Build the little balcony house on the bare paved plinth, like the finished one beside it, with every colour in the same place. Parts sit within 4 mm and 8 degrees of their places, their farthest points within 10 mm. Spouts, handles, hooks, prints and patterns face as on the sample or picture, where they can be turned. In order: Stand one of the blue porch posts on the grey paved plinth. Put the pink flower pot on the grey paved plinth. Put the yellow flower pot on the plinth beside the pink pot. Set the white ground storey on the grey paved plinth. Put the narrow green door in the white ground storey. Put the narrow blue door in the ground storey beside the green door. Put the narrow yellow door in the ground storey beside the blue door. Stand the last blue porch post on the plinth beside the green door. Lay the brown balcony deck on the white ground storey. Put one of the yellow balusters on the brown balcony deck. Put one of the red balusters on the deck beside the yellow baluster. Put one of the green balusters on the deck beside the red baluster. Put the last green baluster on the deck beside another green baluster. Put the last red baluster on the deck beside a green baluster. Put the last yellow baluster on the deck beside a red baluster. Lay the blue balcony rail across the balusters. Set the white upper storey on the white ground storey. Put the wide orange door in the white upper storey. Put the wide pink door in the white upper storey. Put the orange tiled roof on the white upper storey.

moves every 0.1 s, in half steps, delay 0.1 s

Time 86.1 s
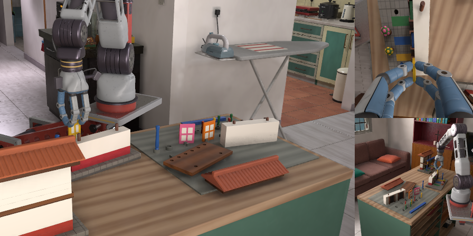C519 R429615549501600500568500427002t518492646i518509647m482510646r482492646e438498627

R500532500
R500530500
R500524500r500511495
R500520500
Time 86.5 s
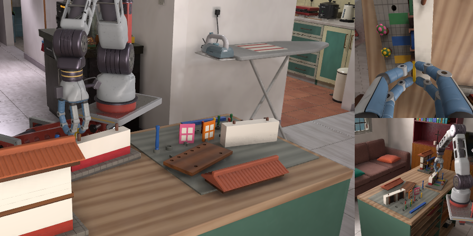C519 R429621549501600500569500427002t518492646i518509647m482510646r482492646e437500623

R500512500
hold
hold
Rt500507497i500489495m500490496r500509497
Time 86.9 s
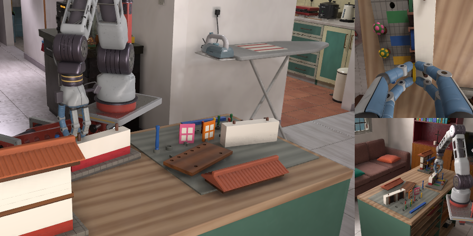C519 R429623549501600500569500427002t518492646i518509647m482510646r482492646e437500623

R500498500t500502499i500496499m500497499r500503499
Rt500499500i500501500m500501500r500499500
R500498500
Ri500501500m500501500
